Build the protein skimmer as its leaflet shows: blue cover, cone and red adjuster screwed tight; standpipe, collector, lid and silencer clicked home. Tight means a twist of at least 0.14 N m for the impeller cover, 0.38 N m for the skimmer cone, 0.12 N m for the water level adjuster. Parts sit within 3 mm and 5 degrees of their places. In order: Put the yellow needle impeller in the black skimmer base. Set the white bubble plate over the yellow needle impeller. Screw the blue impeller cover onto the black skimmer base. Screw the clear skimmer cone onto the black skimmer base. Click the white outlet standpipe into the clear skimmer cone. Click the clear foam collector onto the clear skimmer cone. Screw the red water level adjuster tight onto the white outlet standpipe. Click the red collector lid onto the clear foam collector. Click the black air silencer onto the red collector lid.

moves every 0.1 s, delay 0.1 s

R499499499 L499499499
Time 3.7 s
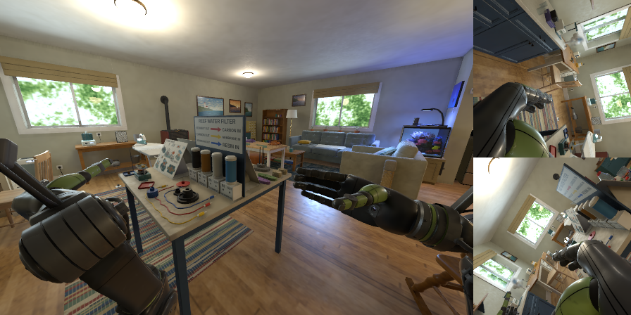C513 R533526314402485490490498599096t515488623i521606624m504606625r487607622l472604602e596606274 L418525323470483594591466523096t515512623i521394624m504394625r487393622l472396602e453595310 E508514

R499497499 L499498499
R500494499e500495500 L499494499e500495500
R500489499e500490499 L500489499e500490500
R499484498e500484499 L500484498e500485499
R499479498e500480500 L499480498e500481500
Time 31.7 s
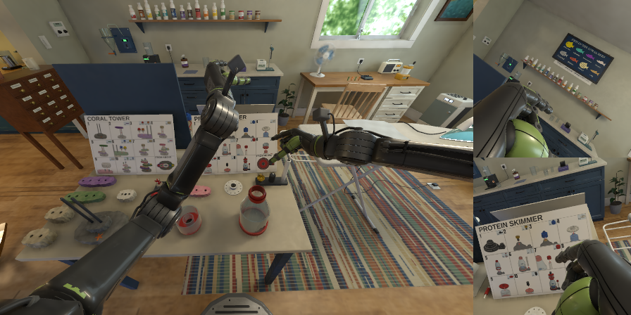C541 R529581351425564516521500598072t515488623i515605624m506544574r490540566l478539560e620537275 L497530380553502585577541451052t515500626i515409627m506456573r490460565l479461559e449593301 E500542

R508509499500503500500 L502527498529504500500t500502499i500499499m500500501r500500501e472518486
R504504499500502500500 L506532497526509503500t500502499i500498499e472510490
R501501499 L510540497522515508500t500496500i500505500e471503493
L513545497518519512500t500497500i500504500e469493499
L515549496510522516500t500497500e467483506
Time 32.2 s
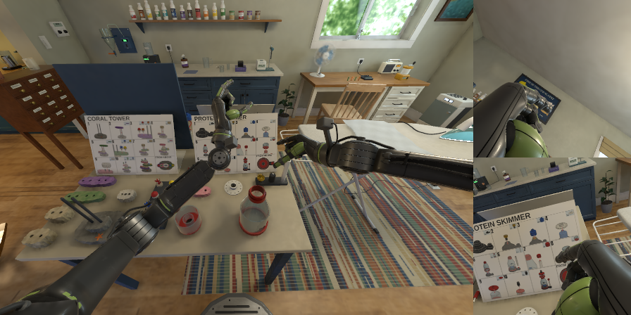C541 R532584352425564520525500597072t515488623i515605624m506544574r490540566l478539560e623541273 L502547378568470567565567464050t515498625i515410626m506456574r490460566l478461560e432602293 E500542

L516553497501524520500t500497500i500503500e467476509
L514555498492523521500i500502500e471473509
L512555499485520521500i500504500
L509556500478516521500t500497500i500503500
L506555501474511521500i500503500
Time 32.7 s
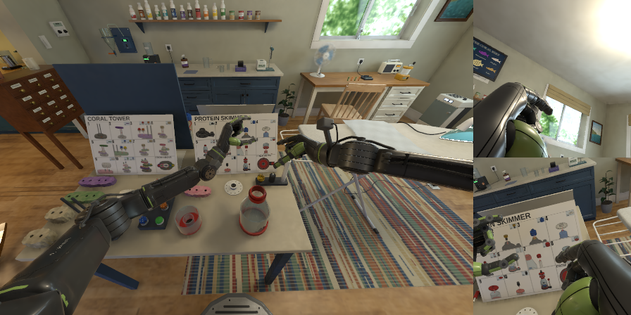C541 R533584352425564519525500597072t515488623i515605624m506544574r490540566l478539560e623541273 L512580376594504533519576438045t515495625i515414626m506456574r490460566l478461560e417591296 E500542

L503552501473506519500
L501548500473502517500t500498500
L502537497478500513500t500498500
L500525496484499509500
L495521498488497507500t500498500
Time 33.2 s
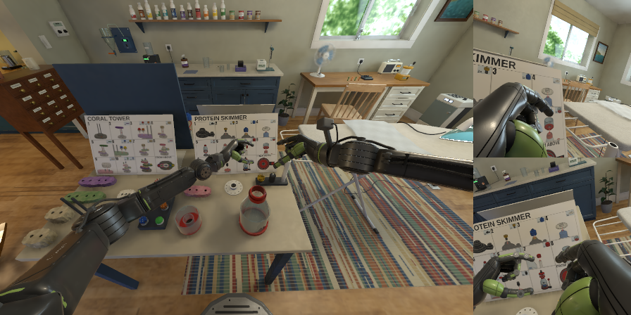C541 R533584351426564519525500597072t515488623i515605624m506544574r490540566l478539560e623541273 L514606375589543514494541409041t515492625i515416626m506456574r490460566l479461560e416594294 E500542

L495518500490496507500t500496500i501506500l500500499
L497517500490496506500t500501500i500501500l501500500
L497516499490496506500t500496500i500505500
L497518499489496506500t500500499i500497500
L498529499484492508500i500498500
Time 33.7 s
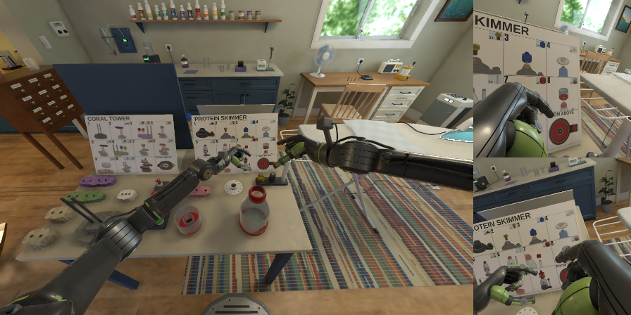C541 R533584352425564519525500597072t515488623i515605624m506544574r490540566l478539560e623541273 L512617376582556510497522402036t515489625i515420626m506456574r490460566l479461559e422604289 E500542

L501541499480488511500t500501500
L506534499486491508500
L510519500
L508508499
L502501499500500501500
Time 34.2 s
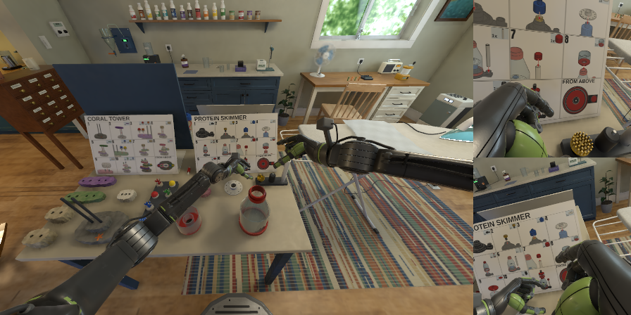C541 R532584352425564519525500597072t515488623i515605624m506544574r490540566l478539560e623541273 L514633376575566506508500400038t515490625i515417626m506456574r490460566l479461559e432607289 E500542

hold
hold
L505502498
L512505497
L516508496
